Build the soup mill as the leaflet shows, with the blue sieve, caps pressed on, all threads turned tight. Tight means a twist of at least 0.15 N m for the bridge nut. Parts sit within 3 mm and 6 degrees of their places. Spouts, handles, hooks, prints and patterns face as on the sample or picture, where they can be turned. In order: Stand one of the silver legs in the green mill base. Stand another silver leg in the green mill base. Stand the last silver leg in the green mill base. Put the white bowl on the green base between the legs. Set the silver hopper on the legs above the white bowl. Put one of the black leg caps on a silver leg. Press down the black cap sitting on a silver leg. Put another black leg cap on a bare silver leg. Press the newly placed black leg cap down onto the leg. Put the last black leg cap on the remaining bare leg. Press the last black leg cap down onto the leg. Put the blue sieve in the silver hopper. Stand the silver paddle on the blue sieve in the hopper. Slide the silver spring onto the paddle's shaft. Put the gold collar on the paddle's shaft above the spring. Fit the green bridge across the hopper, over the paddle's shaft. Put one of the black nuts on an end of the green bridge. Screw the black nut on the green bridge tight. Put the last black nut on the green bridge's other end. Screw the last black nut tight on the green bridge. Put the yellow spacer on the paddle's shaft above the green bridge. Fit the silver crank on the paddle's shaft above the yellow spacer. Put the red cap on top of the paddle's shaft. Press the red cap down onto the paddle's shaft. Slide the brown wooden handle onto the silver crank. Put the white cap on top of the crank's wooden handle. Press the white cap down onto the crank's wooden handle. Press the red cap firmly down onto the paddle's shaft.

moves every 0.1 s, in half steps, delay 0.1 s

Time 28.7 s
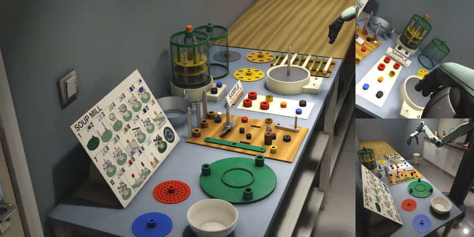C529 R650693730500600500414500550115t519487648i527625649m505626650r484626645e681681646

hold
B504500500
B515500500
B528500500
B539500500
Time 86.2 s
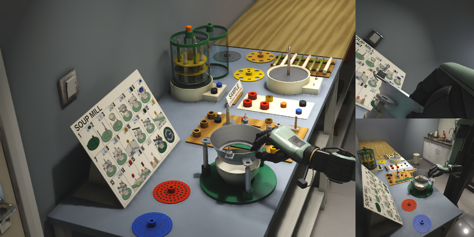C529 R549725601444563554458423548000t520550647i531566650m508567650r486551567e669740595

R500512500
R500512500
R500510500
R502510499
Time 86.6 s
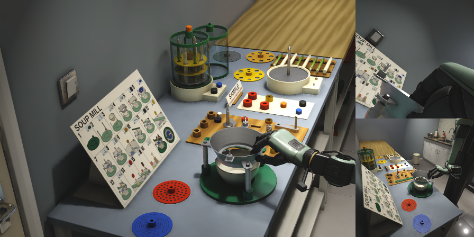C529 R549727601444563554458423548000t520550647i531566650m508567650r486551567e670740596

hold
hold
hold
R500502500500500500500t504519492i497486494m499488493
Rt500499500i500499500m500499500
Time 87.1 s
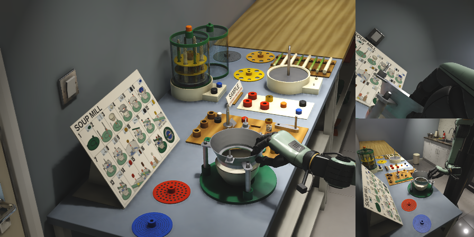C529 R549728601444563554458423548000t520551647i531566650m508567650r486551567e670740596

Ri500501500m500501500
hold
Rt501500500i500500499m500500499
R500500500t500499500i500500499m500500499
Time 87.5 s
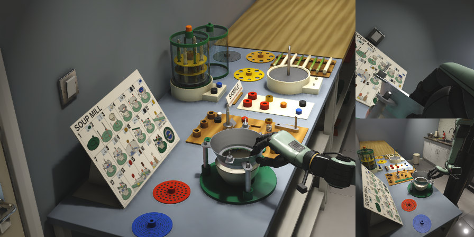C529 R549728601444563554458423548001t519549647i531568651m508569651r486551567e670740596

R503490498t500495500i499504499m500504499r500500501
R507478493t500488500i500508499m500508499r500498506
R511464487t500486501i500509500m500509500r500499506
R511456487t500491501i500506500m500505500r500499506
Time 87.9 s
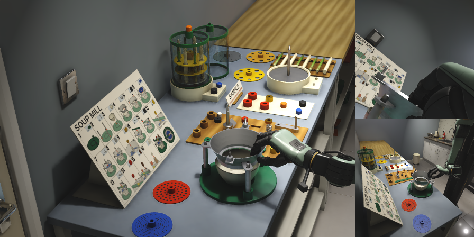C529 R550726600444563554458423548009t519544648i531572649m508573649r486551569e670740596

R507472493t500497501i500502501m500500501r500499506
Rr500499505
R500500500i500499500r500499504
hold
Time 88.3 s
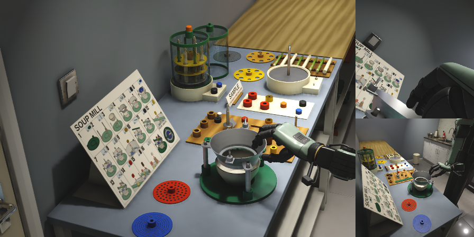C529 R551720599444563554458423548023t519535649i531577650m508577650r486549577e668740596

hold
R500490500r500500501e500490500
R500476500e500476500
R500462500e499464498
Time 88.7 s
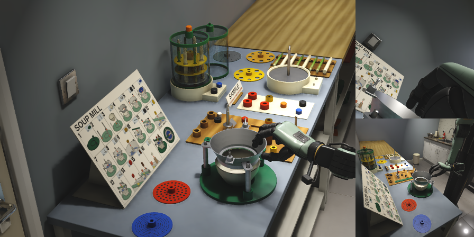C529 R551718599444563554458423548022t520535649i531576650m508576650r486549579e668740596

R500450500e496460498
R500450500e496460498
R500456500e499460498
R500462500e500460500
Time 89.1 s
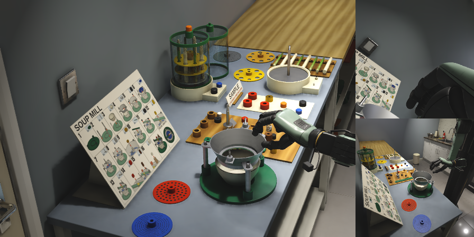C529 R551708599444563554458423548022t520535649i531576650m508576650r486549580e667731596

R500464500e501460502
R500466500e503460500
R500478500e505462504
hold
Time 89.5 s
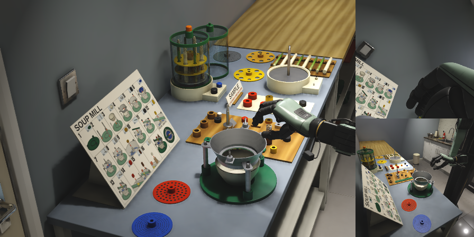C529 R551700598444563554458423548022t520535649i531576650m508576650r486549580e667722596

hold
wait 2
R500498500
Ri500502501m501500499
Rt500492502i499511503m500495496
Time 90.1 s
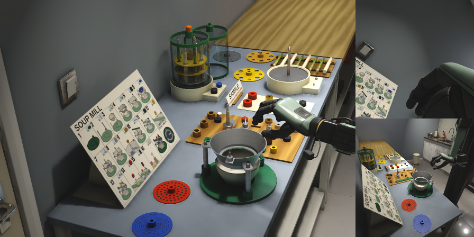C529 R551700598444563554458423548022t520535649i531576650m508576650r486549580e668720596

Rt499475503i497528504m499479476
Rt500462501i494538500m499477457
Rt500461497i490536495m498483453
Rt501474495m500495468
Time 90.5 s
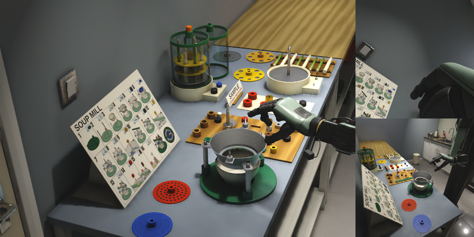C529 R551700599444563554458423548056t519506652i527609653m506554617r486549580e668720596

Rt500487497m502500483
Rm501501491
hold
hold
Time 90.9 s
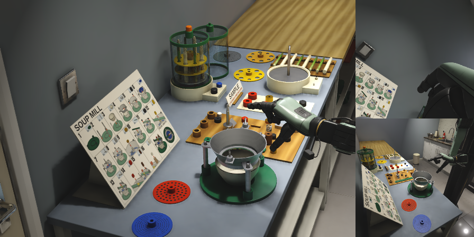C529 R551700599444563554458423548082t519487647i520625648m508553591r486549580e668720596

hold
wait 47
R489498523495496493500t500507501i499491501
R477498546492492486500t500511501i499488501
R475496557491492484500t500513501i499486501
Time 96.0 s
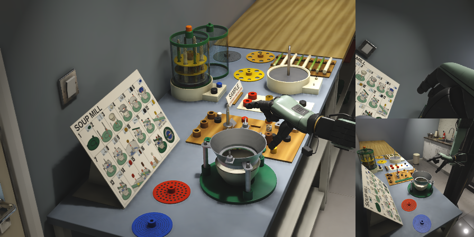C529 R549700602446567551454425548076t519491648i519619649m508553590r486549580e668720595

R473496559491490484500t500512500i500489500
R473496559491490484500t500511500i500489500
R477498561491490484500t500511500i500489500
R480502561492490486500t500511500i500489500
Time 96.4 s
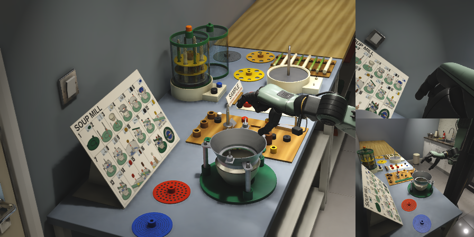C529 R544700615452577542442436550053t519506649i519604650m508553590r486549580e666721589

R484506563492492486500t500511500i500489500
R488508563490492485500t500510500i500489500
R491512563490490483500t500510500i500489500
R494518568490490483500t500509500i500496500
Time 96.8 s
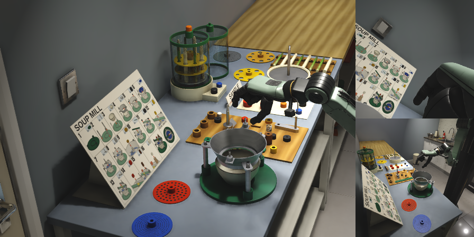C529 R541702628459585532431448550034t519519649i519591650m508552589r486549580e657721586

R500522572490490483500t500508500i500496500
R505526573489488481500t500503500i500497500
R510530572489488481500t500499500i500499500
R513532570489488481500t501510498i501489498m500500498r500500498
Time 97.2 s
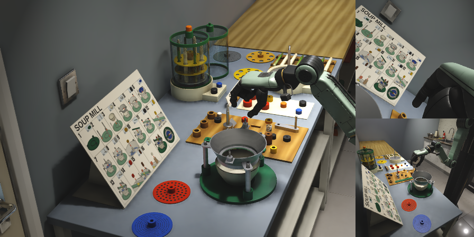C529 R542708643469593521420463547023t519527649i520586650m508552589r486549580e646721589

R516536567488488479500t500502500i500499500m500500501r500499500
R516538567489488478500t501507499i501494499m501500500r500500499
R514542564490490480500t500496501i500504501m500500501r500500501
R511548561489490481500i500502501
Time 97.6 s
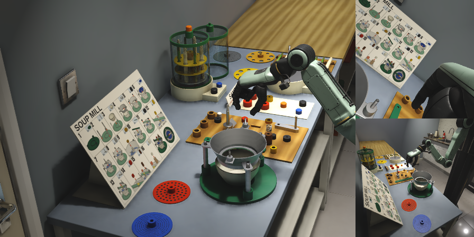C529 R546717658483598510411480541016t520532648i520582649m508552589r486548579e637720599

R511552556489490481500
R510556552491492484500t500499500
R508562546495494489500
R507568537
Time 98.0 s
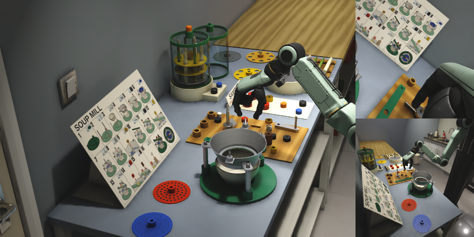C529 R549730670495600501407495535021t520528649i520584650m508552589r486549580e632717608

R507568530
R503564522
R502552516
R503528508
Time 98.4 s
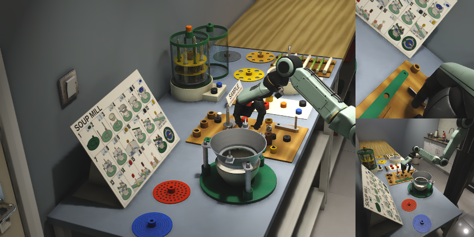C529 R550744676497600500406497535021t520528649i520584650m508552589r486549580e633718608

hold
hold
hold
R497510500t500503500i500497500
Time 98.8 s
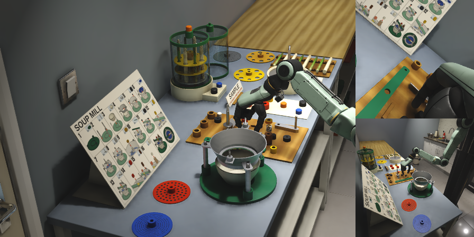C529 R550746677496600501406496535021t520528649i520584650m508552589r486549580e634718608

R497522500t500505500i500494500
R499524498i500494500
R500522500t499504500i500494500
R500518500502500499500t500504500i501494500
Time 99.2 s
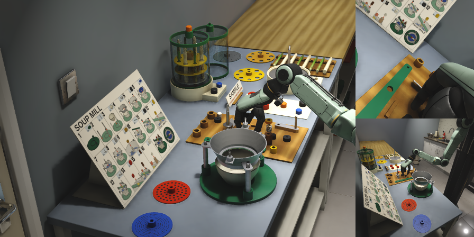C529 R550751677496600501406496535014t520533649i520579650m508552589r486549580e635718607

R500512500t500504500i501494500
Rt500504500i501494500
Rt500504500i500494500
Rt500499500i500498500
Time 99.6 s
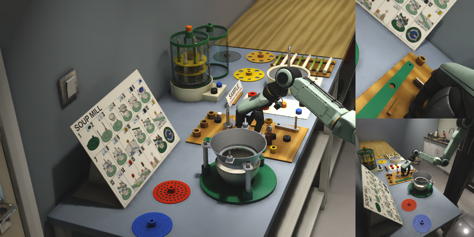C529 R550753677497600502406496535006t520537649i521573651m508552589r486549580e635718606

Rt500504499i500495498m500500499r500500499
Rt501506498i501493497m500500496r500500496
Rt501507498i501494498
Rt501508498i501494498m500500496r500500496
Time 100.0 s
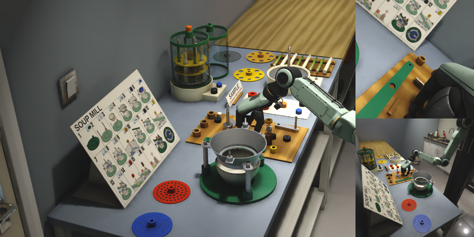C529 R550753677497600502406496535006t520537649i521571650m508552587r486549577e635718606

Rm500500496r500500497
R500498500m500500496r500500497
R500488500m500500496r500501497
R500474497500502500500m500500496r500501497
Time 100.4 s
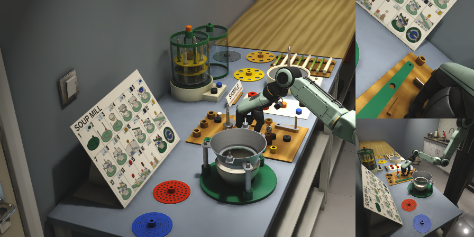C529 R550752677497600502406496535005t520537648i521571650m508553582r486549573e635718606

R500456490500508500500
R502442479500516500500m500501497r500501498
R504430458500524500500
R506424437500530500500
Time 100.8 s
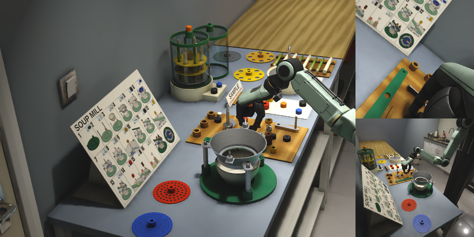C529 R550742673497600502410496543006t520537648i521571650m508553578r486550570e635718605

R507426424500532500500
R507432417500530500500
R507438414500530500500
R508444411499532498500
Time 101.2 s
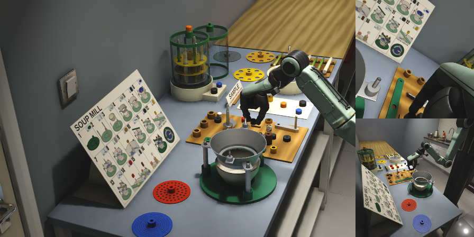C529 R552725656496600504423495563006t520537648i521571650m508554578r486550570e637720598

R509450410499530498500
R509460413499528498500
R506480429499522498500
R502498452499516498500
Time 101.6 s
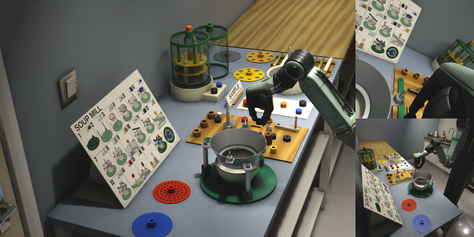C529 R554716637497600505439494579006t520537648i521571650m508554578r486550570e636720593

R501504474499508498500
hold
hold
hold
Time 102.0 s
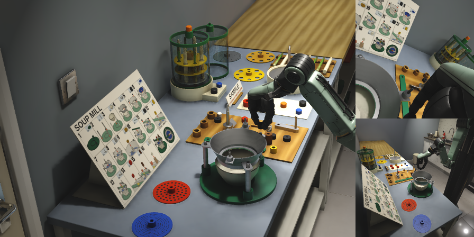C529 R554716632498600505443495582006t520537648i521571650m508554578r486550570e636720591

R498514501
R500528503499500498500
R500524503
R500516500
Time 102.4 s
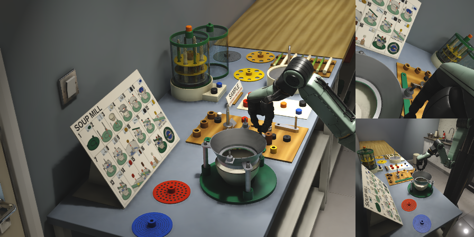C529 R554720633499600504443496582006t520537648i521571650m508554578r486550570e637721591

R500510500
R500510500
R500510500
R500508500
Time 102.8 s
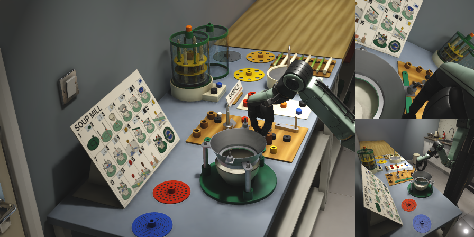C529 R554722633499600504443496582006t520537648i521571650m508554578r486550570e639721590

R500504500
hold
hold
Rt500504499i500497499
Rt500499500i500499500
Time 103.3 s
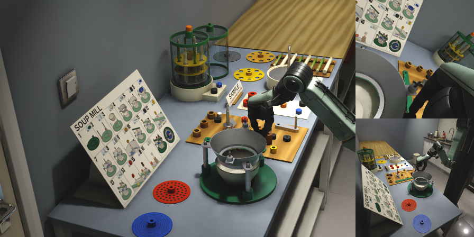C529 R554723633499600504443496582006t520537648i521571650m508554578r486550570e640721590

Ri500501500
Rt500499500
R500492500t500499500i500501500
R500486500t500499500i500501500
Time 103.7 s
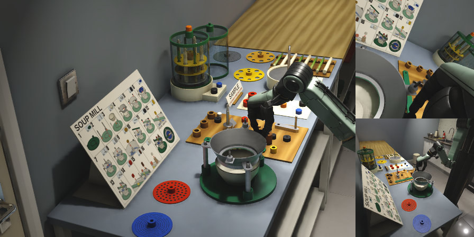C529 R554723633499600504443496582008t520536649i521572650m508554578r486550570e640721590

R502482499t500498500i499502500
R502480499502500499500
R502486499t500499500i499503500m500500502r500499503
R500496500500500500500t500501500i500503500m500501505r500499506
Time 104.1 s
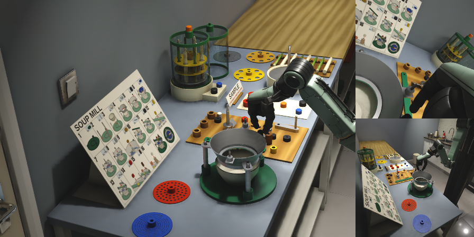C529 R554719633499600505443495582011t519534649i521574650m508554578r486550570e638721590

Rm500499508r500499507
Rm500500505r500499506
Rt500502500i500498500m500499507r500499505
Rt500505500i500495500
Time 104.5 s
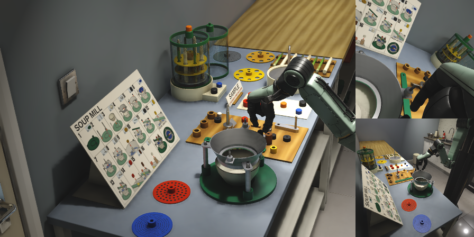C529 R554719633499600505443495582011t519535649i521577650m508553584r486549577e637721590

hold
Rt500504500i501495500m500500502
Rt500504500i501495500
Rt500504500i501495500
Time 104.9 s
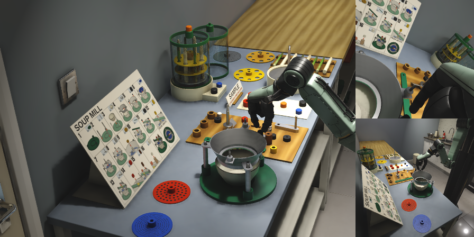C529 R554719633499600505443495582004t520539649i521572650m508553589r486548580e637721590

Rt500504500i500495500
Rt500504500i500495500
Rt500504500i501495500
R500502500t500504500i501496500
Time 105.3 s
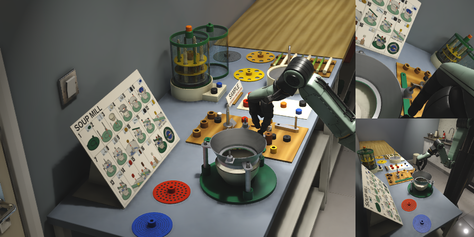C529 R554719633499600505443495582000t520544649i522566651m508553590r486548580e637721590

R500506500t499504500
R502512499t500501499i500498499
R503514500t500505498i500493498m500500498r500500498
R501518502t501510497i502489496m500499496r500500496
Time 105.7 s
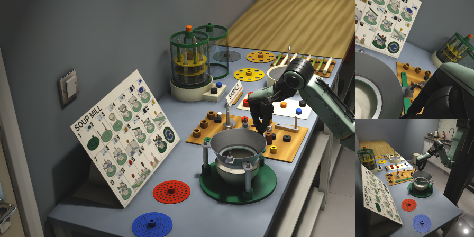C529 R554720633499600505443495582000t519547649i523564651m508553590r486548580e638721590

R500524503t501513496i502485495
R500528500m500500496r500500496
R500530500t501508498i501495498m500500496r500500497
Rt501510497i501492497m500500496r500500497
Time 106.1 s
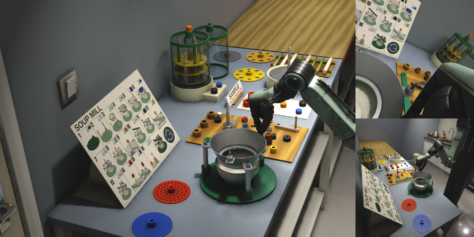C529 R554721633497600505443494582000t519547648i523561650m508552586r486548576e639721590

Rm500500496r500501497
Rt501508498i501494498
hold
R501524502t501507498m500501501r500501500
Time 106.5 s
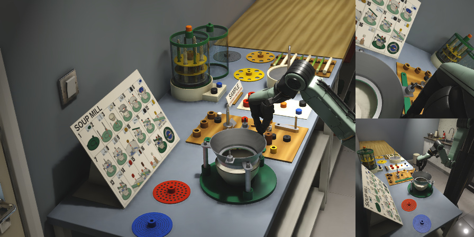C529 R554721633497600505443494582000t519548648i523561650m508552581r486549572e639721590

R504500509t501501499i500501500m500500503r500500502
R508478521t501489500i498516502m500500506r500499505
R519490550500496500500t500483500i497522501m500500507r500499507
R532518576t501483500i497523501m500500506r500499506
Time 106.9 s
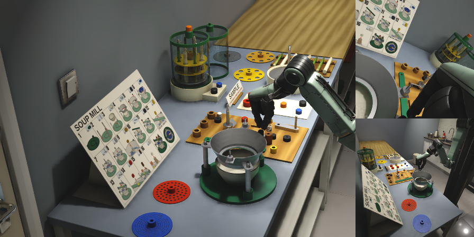C529 R555718637499600505443495582000t519542648i522565651m508552585r487549575e637721591

R539540585500496500500t500489500i498517499
R536550585500494500500i499506498
R532556583i500501499
R533558580501496502500
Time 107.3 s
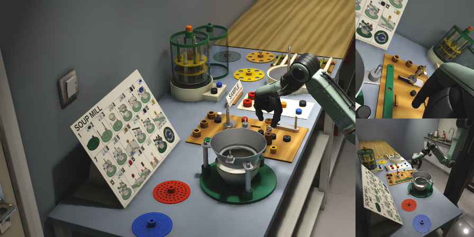C529 R564727655499600503439497580021t520528648i520585650m508552589r487548580e643721592

R532562576501496502500
R531564571501496502500
R524560554501496502500
R516550536
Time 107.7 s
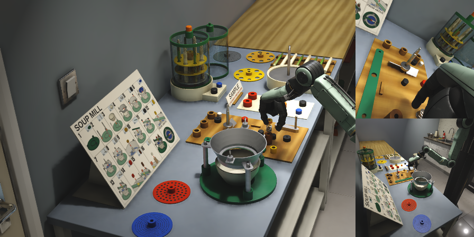C529 R571741671498600503437497577021t519528648i520584650m508552589r487548580e647721592

R507528517
hold
R500502500
hold
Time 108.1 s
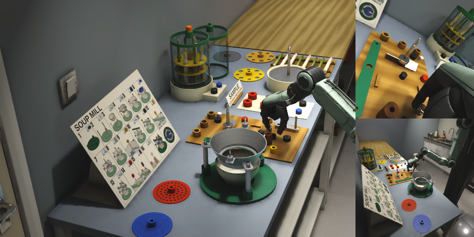C529 R572746674497600503437496577021t519528648i520584650m508552589r487548580e648721591

R500502500t500501500i500497500
R500510500t500505500i500494500
R499520498
R499524498i501494500
